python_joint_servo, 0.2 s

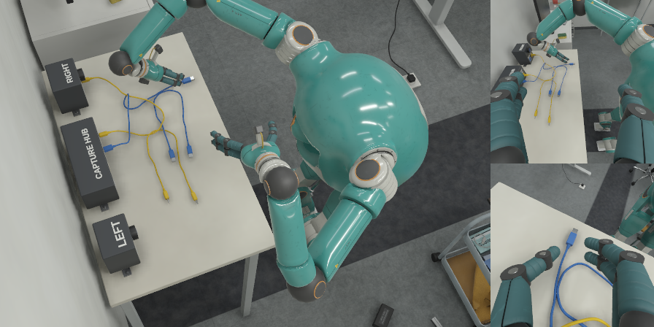R joints 125 75 -122 81 -58 106 80, 412 -414 67, -68 -13 -72, -41 89 22, 34, tips 0 -26 146, 12 25 146, -12 25 147. L joints 91 54 -3 119 -64 83 -94, 368 45 383, -2 -88 -47, -100 6 -7, 126, tips 0 75 145, 12 -74 147, -12 -74 147. Torso joints 393. Base. Camera 696 732 1621, -21 -43 -88, -92 39 3
right.servo_j([2.185, 1.306, -2.127, 1.406, -1.006, 1.843, 1.396])
right.gripper.move(0.034)
right.move_thumb(0.000, -0.026, 0.146)
right.move_index(0.012, 0.025, 0.146)
right.move_middle(-0.012, 0.025, 0.147)
left.servo_j([1.592, 0.943, -0.048, 2.079, -1.117, 1.454, -1.633])
left.gripper.move(0.126)
left.move_thumb(0.000, 0.075, 0.145)
left.move_index(0.012, -0.074, 0.147)
left.move_middle(-0.012, -0.074, 0.147)
torso.move(0.393)
base.move(0.000, 0.000, 0.000)

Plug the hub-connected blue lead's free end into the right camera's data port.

right.servo_j([2.167, 1.369, -2.133, 1.405, -0.958, 1.818, 1.482])
left.servo_j([1.591, 0.944, -0.047, 2.078, -1.116, 1.455, -1.634])
